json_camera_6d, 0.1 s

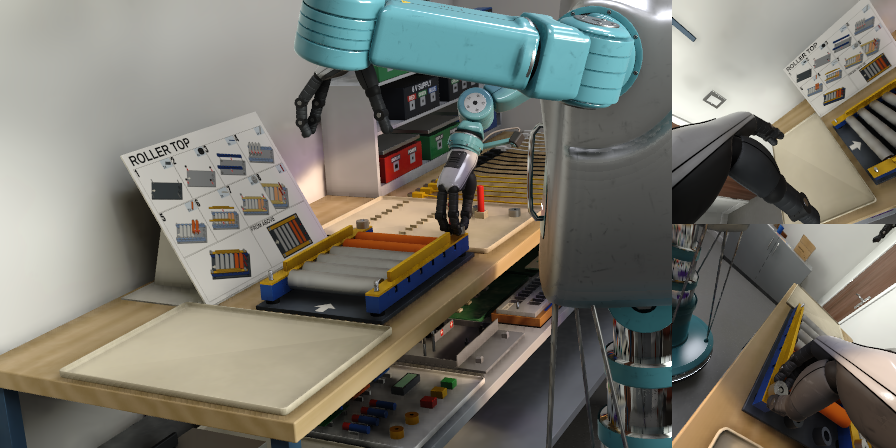R 226 3 2056, 8 96 27, -60 26 -76, 17, tips 15 30 124, 21 62 125, 4 62 125. L 16 -141 1621, 8 96 26, 94 2 -34, 96, tips 15 12 123, 21 -106 124, 4 -106 125. Base. Camera 623, -8 -96 -26
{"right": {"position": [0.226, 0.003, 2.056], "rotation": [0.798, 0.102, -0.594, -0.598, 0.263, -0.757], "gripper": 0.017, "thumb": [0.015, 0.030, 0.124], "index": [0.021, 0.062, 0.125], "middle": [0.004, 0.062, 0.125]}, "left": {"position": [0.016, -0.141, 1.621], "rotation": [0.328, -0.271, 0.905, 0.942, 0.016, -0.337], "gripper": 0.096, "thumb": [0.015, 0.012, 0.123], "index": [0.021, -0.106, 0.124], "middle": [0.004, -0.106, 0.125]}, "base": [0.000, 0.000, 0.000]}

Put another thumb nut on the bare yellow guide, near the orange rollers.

{"right": {"position": [0.227, 0.004, 2.055], "rotation": [0.581, 0.172, -0.796, -0.811, 0.213, -0.545], "gripper": 0.002, "thumb": [0.017, 0.044, 0.120], "index": [0.020, 0.053, 0.122], "middle": [0.004, 0.056, 0.123]}, "left": {"position": [0.016, -0.141, 1.621], "rotation": [0.328, -0.269, 0.906, 0.942, 0.017, -0.336], "gripper": 0.096, "thumb": [0.015, 0.012, 0.123], "index": [0.021, -0.106, 0.124], "middle": [0.004, -0.106, 0.125]}, "base": [0.000, 0.000, 0.000]}
